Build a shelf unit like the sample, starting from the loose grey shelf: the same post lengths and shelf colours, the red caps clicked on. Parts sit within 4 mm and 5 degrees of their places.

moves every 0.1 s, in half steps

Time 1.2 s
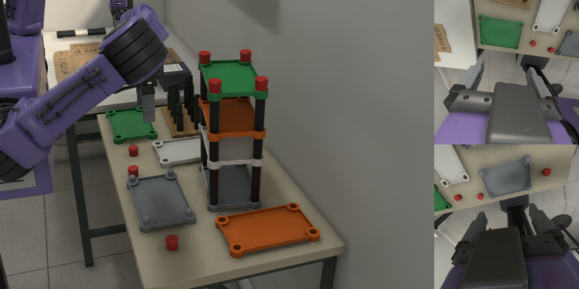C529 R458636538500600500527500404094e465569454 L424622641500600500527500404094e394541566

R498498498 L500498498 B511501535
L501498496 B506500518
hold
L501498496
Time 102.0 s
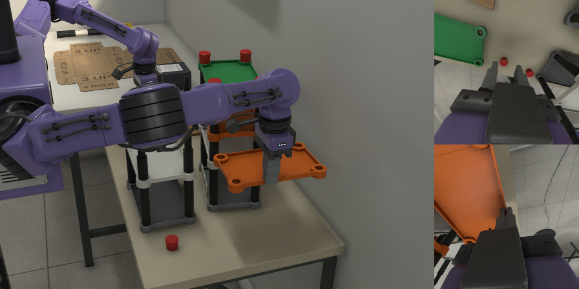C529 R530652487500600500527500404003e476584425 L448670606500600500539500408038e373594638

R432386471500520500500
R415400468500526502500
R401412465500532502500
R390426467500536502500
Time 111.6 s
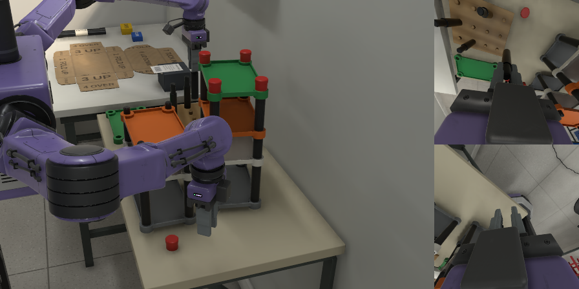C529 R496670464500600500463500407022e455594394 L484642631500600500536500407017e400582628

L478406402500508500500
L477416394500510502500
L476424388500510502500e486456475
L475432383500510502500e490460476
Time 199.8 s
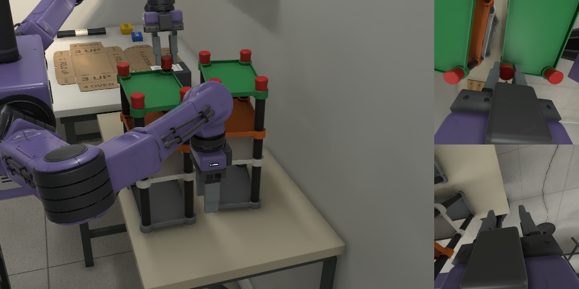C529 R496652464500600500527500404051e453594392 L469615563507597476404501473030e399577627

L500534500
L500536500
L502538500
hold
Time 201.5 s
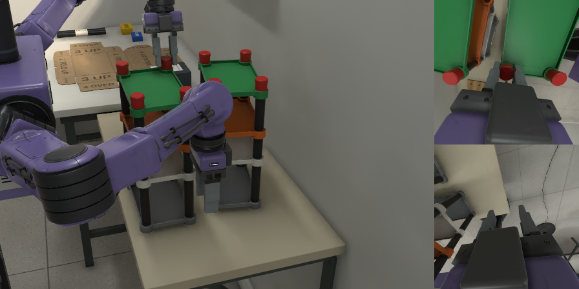C529 R496652464500600500527500404051e453594392 L469615563508597476404501473030e399578627

L500506500
L500510500500500500522
L500510500
hold
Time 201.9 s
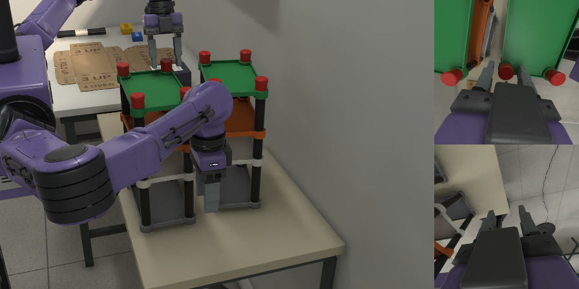C529 R496652464500600500527500404051e453594392 L469617563507597476404501473052e399578627

hold
hold
hold
R500500500500500500513 L500478500
R500500500500500500534 L498458502
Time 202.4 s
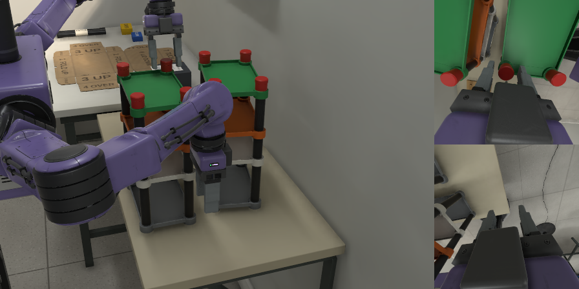C529 R496652464500600500527500404062e453594392 L469616563507597476404501473052e399578627

L493446505502500500500
R500500500500500500508 L484452511504500501504
L464462528509500504500
L442472548513500505519e455496514
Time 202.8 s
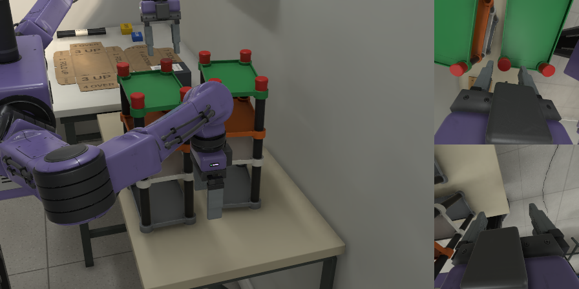C529 R496652464500600500527500404094e453594392 L467608564507597478404501473056e397574626

L418482566519500506500e437504523
L404488578523500506518e424510526
L402492579525500509500e420512524
L407494574523500508500
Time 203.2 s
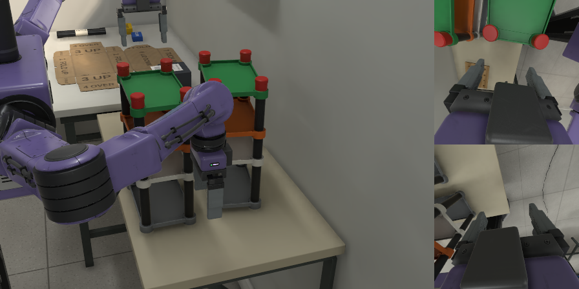C529 R496652464500600500527500404094e453594392 L452605577504599490404501473094e385575630

L426498559519500508500
L447500543513500505500
L471502525509500504500
L488500512
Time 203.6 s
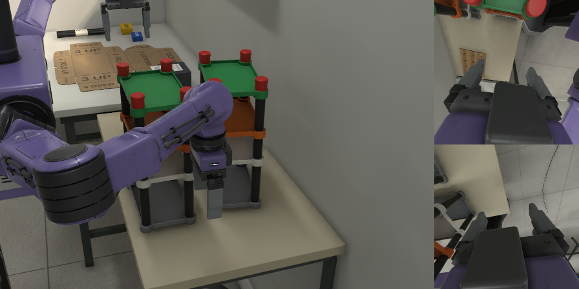C529 R496652464500600500527500404094e453594392 L441605586501600499404501473094e376578632

hold
hold
hold
hold
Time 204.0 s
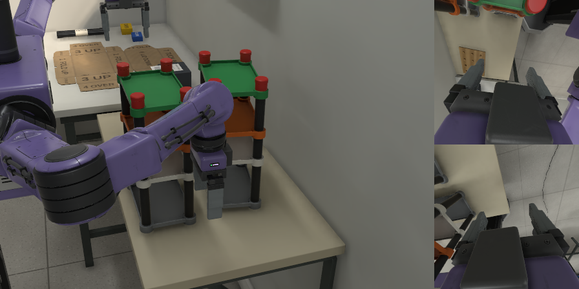C529 R496652464500600500527500404094e453594392 L441605586500600500404500473094e376577632

hold
hold
hold
hold
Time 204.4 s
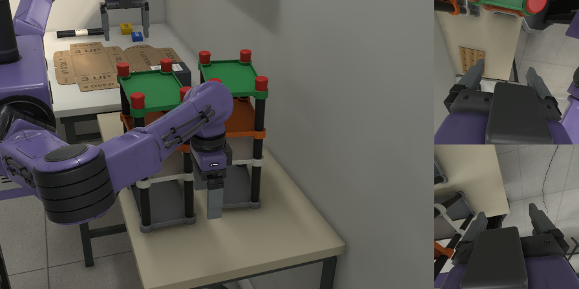C529 R496652464500600500527500404094e453594392 L441605586500600500404500473094e376577632

hold
hold
hold
hold
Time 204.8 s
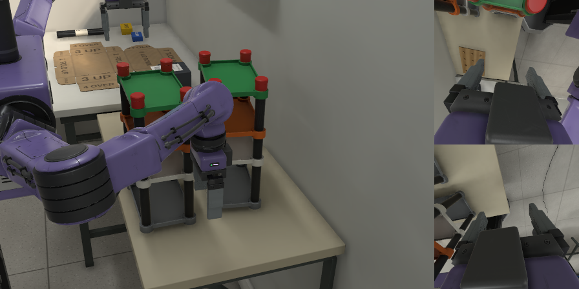C529 R496652464500600500527500404094e453594392 L441605586500600500404500473094e376577632

done
